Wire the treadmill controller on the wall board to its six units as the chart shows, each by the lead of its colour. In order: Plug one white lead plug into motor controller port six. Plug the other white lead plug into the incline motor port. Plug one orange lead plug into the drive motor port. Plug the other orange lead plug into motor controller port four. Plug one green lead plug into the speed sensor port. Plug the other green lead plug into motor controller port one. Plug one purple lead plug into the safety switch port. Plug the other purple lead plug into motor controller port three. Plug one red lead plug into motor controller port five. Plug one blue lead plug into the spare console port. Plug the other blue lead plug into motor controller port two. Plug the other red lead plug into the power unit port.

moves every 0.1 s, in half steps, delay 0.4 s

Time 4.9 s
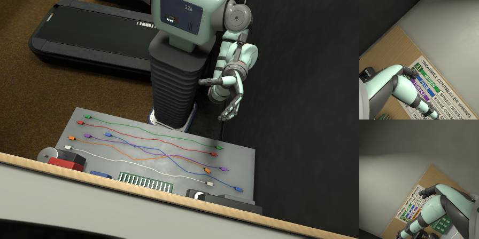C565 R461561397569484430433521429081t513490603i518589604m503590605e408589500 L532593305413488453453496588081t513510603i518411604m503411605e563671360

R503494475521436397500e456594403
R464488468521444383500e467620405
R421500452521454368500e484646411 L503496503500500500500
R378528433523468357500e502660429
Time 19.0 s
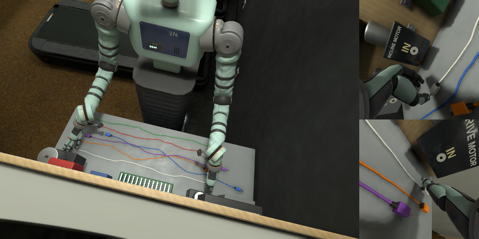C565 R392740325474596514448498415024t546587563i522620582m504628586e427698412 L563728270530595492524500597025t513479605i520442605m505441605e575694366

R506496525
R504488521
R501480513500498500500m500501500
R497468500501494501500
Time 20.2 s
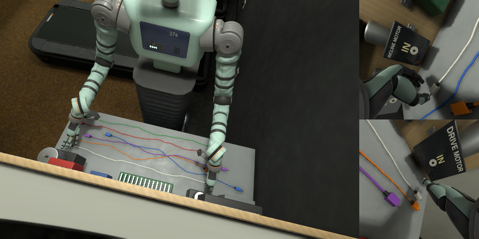C565 R391733327472595511462499407024t546587563i522620582m504628587e422696417 L563728270530595492524500597025t513479605i520442605m505441605e575694366

hold
hold
hold
Rt503499501i500499502
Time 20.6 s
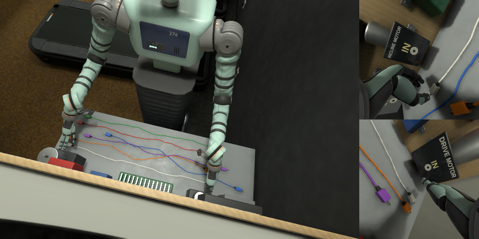C565 R388728326469595506479500402022t546587563i522620582m504623592e413693419 L563728271530595492524500597025t513479605i520442605m505441605e575694366

Rt516484509i500492508m500498501
Rt518460525i499484515m501485510
R501496501t501436537i498477518m502472515
Rt465422535i498477515m502469513
Rt454435521i499483509m501480506
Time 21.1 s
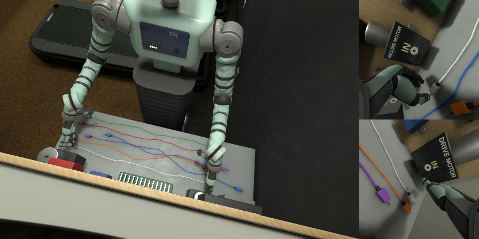C565 R388728326469595506479500402023t546587563i522620582m504626589e413693419 L563728270530595492524500597025t513479605i520442605m505441605e575694366

Ri499490505m500488502
Rt481480498i500496502m500495500
Rt489491498
R500498500t493505500i500490502m500494500
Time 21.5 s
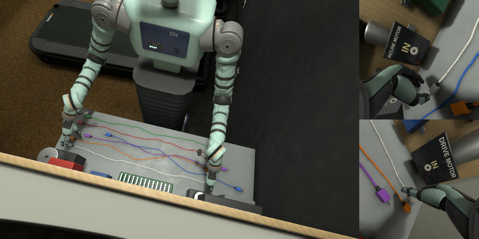C565 R388728326469595506479500402056t556531598i521599600m505601604e413693419 L563728270530595492524500597025t513479605i520442605m505441605e575694366

R499498496t495512501i500488501m500489500 L501500501
R497496492i500489500m500488500 L500502500
R497496489t499511500m500489500 L500502500
R497496486500502500500t500510500i500493499m500488500 L499504501
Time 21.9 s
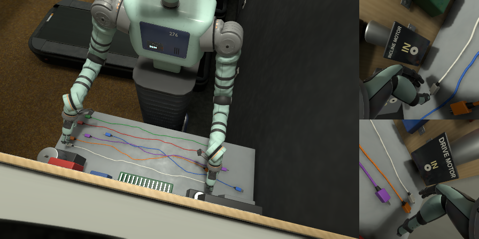C565 R388728326469595506479500402081t517491604i520590604m505590605e413693419 L563728271530595492524500597025t513479605i520442605m505441605e575694366

R497496483t500510500i500489500m500488500 L500504503500498500500
R497498483500502500500t500511500i500488500m500488500 L501504501
R497496480t500510500i500488500m500488500 L501504501
R496498479500502500500t500509500i500495500m500495500 L500504500
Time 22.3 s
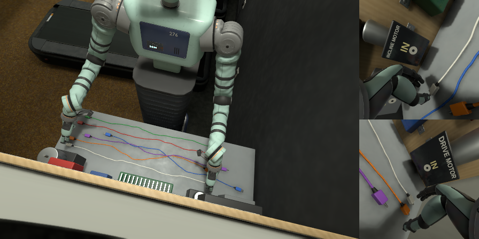C565 R387728324469595506479500402061t513503605i520576605m505578605e412693417 L563728270530595492524500597025t513479605i520442605m505441605e575694366

R496502479t500503500i500495500m500495500 L500504500
R497506483i500499500m500499500 L500504500
R497508489t500505499i500496500m500495499 L500504503500498500500
R499510493t500502500i500498500m500499500 L500504503
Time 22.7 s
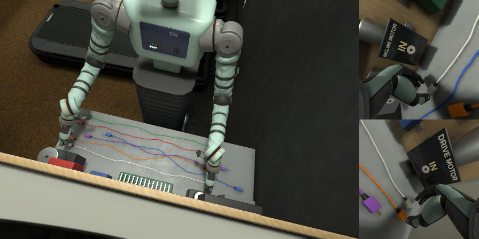C565 R386728320470595507477500403036t513515605i520564605m505563606e412692412 L563730270530595493523500597025t513479605i520442605m505441605e575694366

R500510497500502500500m500499500 L500504503
R500510497 L500502500
R500510497 L500502500
R501508499 L501502501
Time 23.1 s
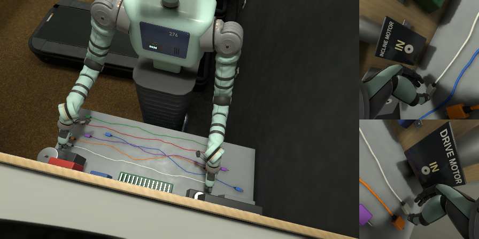C565 R385729315470595507477500403028t513519605i520559605m505559605e412692408 L562732270530595493522500598025t513479605i520442605m505441605e575694366

R501506499 L501502501
R500506500 L501506501
R500510503 L500510503
R500514503 L500514503
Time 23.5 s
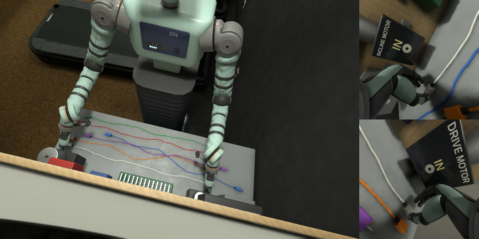C565 R385733314470595508476500403025t513521605i520558605m505558605e412692406 L562733270530595493522500598025t513479605i520442605m505441605e574694366

R501514501 L499514501
R503510500t500506500i500495500m500495500 L501510501t500494500i500505500m500505500
R501506501 L501504501
Rt500506500i500495500m500495500 Lt500494500i500505500
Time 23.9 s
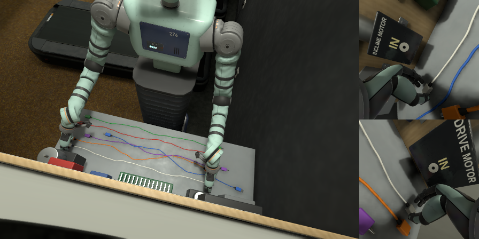C565 R385735314470595508476500403025t513521605i520558605m505558605e413692406 L562735270530595493522500598025t513479605i520442605m505441605e575694366

Rt500506500i500494500m500495500 Lt500495500i500506500m500505500
Rt500506500i500494500m500495500 Lt500495500i500506500m500505500
Rt500501499i500493499m500499499 Lt500500499i500504500m500505500
Rt500504499i500497499m500498499 L500502503t501493498i500504499m500502499
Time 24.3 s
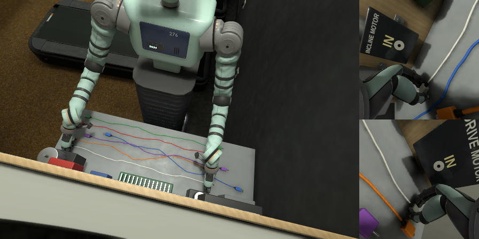C565 R385738314470595507476500403019t513524605i520556606m505555605e413692406 L562738270530595493522500598018t513476605i520445606m505445605e575694366

Rt501512497i500494498m500495498 Lt501485495i499507497m500505497
Rt502519494i499492497m499492497 Lt502479492i499509496m500507496
Rt502523491i498490496m499490495
Ri498489496m499489495 Lt502481493i498510496m499509496
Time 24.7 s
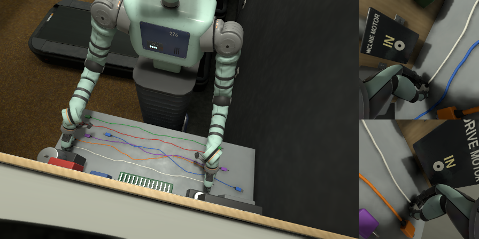C565 R385737314470595507476500403013t513527606i520553606m505552606e413692406 L562737270530595493522501598013t513474605i520448606m505448606e575694366

Rt502521492
R501496504 L500496503
R503486503 L497486503
R506478500t502518493i499490497m500491496 L494478503t502484495i499509498m500507497
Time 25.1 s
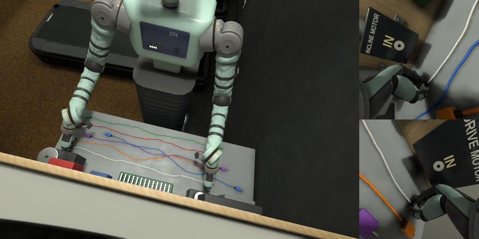C565 R385738314470595507476500403011t513529605i520552606m505552606e413692406 L562738270530595493522501598011t513472604i520448605m506448605e575694366

R508476500t501515495i499491498m500492497 L494476503t501487496i499508498m500506498
R507480501 L496480504
hold
hold
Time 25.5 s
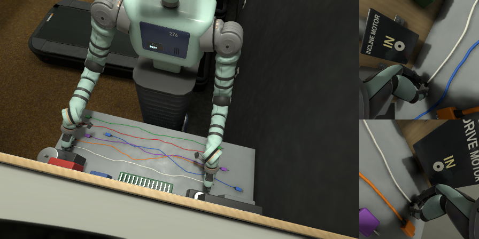C565 R385737314470595508476500403010t513529605i520552605m505552605e413692406 L562737270530595493522500598011t513472604i519448605m505448605e574695366

hold
hold
hold
L501496501
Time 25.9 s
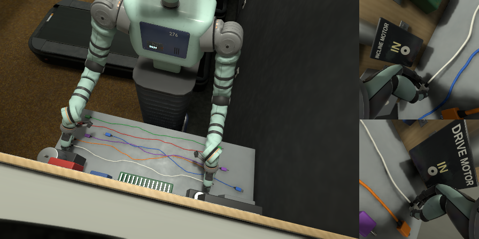C565 R387733314470595508476500403011t512528605i520552606m506552606e414692406 L561733270530595493522500598011t512472604i520449606m506448605e573695366

L500494503
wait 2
Rt502516495 L501498501
R501496501
R507484504500494500500 L500484511500504500500
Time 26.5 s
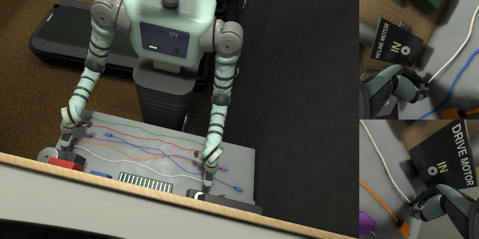C565 R386733314470595508476500403011t512528605i520552606m506552606e414692406 L561733270530595493522500598011t512472604i520449606m506448605e573695366

R517460508500484500500 L494462528500514500500
R531442511499474501500 L493446541499522499500
R545432514499468501500t503517494i498492497 L493438547497530497500t503485495m499508497
R561434512500464503500t503519493i498491496m499491496 L492438542497534497500t503483494i499509497m499509496
R575442507499462504500t503521492i498490496m499490496 L493442535499536496500t503481493i499510497
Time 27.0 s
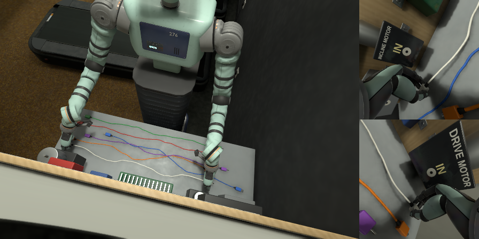C565 R387731314470595507479500402011t512528605i520551606m506552606e413692406 L560731272530595492525500597011t512472604i520449606m506448605e574695367

R583450501497462506500t503522491i498489496 L494448528497536494500i499510496
R588454500499464507500 L496452524496536496500
R591454500499464507500 L496452521496536496500
R592454501497462506500 L497454520494536494500
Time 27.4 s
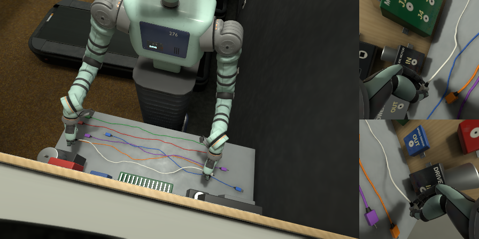C565 R397719316467594499501499400011t513528605i520552606m505551606e410691411 L559719280529594484543502590011t513472604i520449606m505449605e580696374

R592456501497462506500 L497460517494536494500
R592460498497462506500 L496464516496536496500
R590468491499462504500 L494470511499536496500
R589478487500462503500 L492478506500536497500
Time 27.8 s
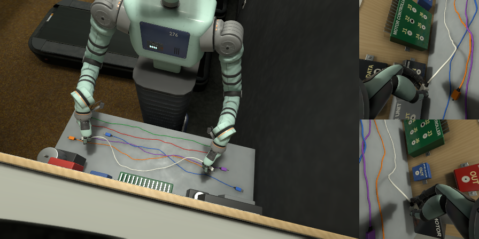C565 R418707315463592486532498405010t513529605i519552606m505551606e410691410 L557707285527592472569502572011t513472604i520449605m505449605e589693375

R589488478503462500500 L492488500501536499500
R588498471506462497500 L490498496503536500500
R586510467507462496500 L487508490506536500500
R583520461506464494500 L486520483507536501500
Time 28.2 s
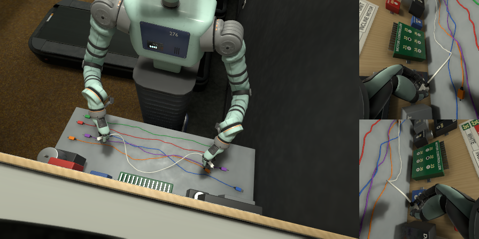C565 R436700313464590475555499416010t513529605i519552606m505551606e411691403 L556701288522590463584501554011t513472604i520449605m505449605e598688374

R580528456507464493500t502521492m500489495e532486442 L484528479508534503500t502483493i498509497m500508496e489490463
R580532453510462493500e538484439 L483534475511534503500t502481493i498510497e480494458
R572534450507464493500 L481540470510534501500
R559538446507464493500 L481542462507534501500
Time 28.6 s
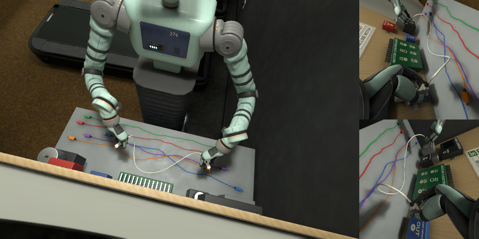C565 R458701305474591469578502438010t513529605i519552606m505552606e414688390 L553702286511591460597499525011t513472604i520449605m505449605e603683368

R538536445504468496500 L484538456506530500500
R514532449501474496500 L488532458503524500500
R500520466500482497500 L491518472500516500500
R497506489 L493504490
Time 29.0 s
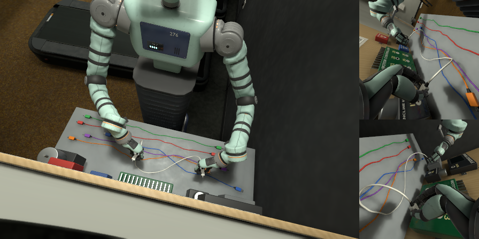C565 R474710294486594470592501462010t513529605i519552606m506551606e422685377 L549711279500594466600500498011t513472604i520449606m506449605e600681359

L497496503t501484494i498509497m499507497
Rt501515495i500491498m499492497 Lt501486496i499507498m499506498
hold
hold
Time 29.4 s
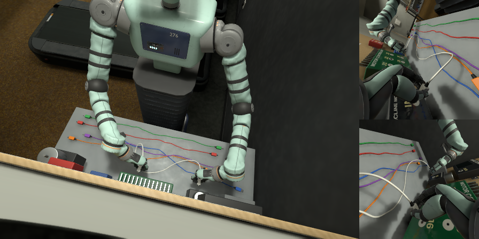C565 R478716284493595470597500478010t513529605i519552606m506551606e427679366 L547718271494595469598501482011t513472604i520449606m506449605e592678347

R499498499i498492497
R496498499 L497498500
hold
hold
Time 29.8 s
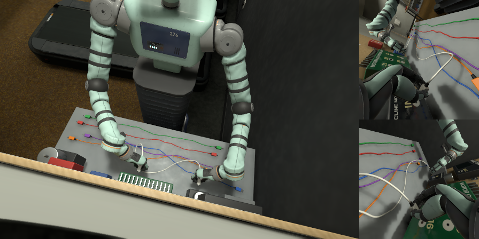C565 R478716284493595470598500478011t513528605i521552606m506552606e427679366 L546718271494595468598500482011t513472605i520449606m505448605e592678347

hold
hold
R496498493497498500500 L496496490501502499500
R494498483496494501500 L494496480503504500500
